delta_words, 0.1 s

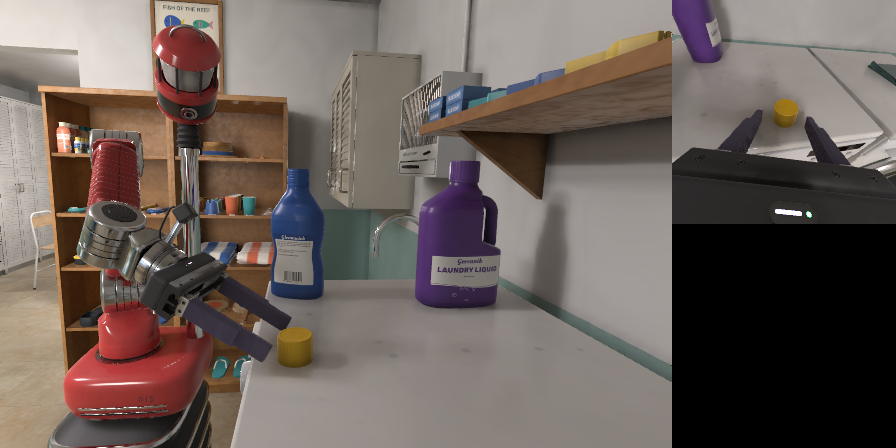R -85 228 485, 87 47 -14, -16 0 -99, 80. Camera 1360, 0 14 99, 100 -3 0

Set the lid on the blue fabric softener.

R right 28 down 9 near 6 tipaway 0
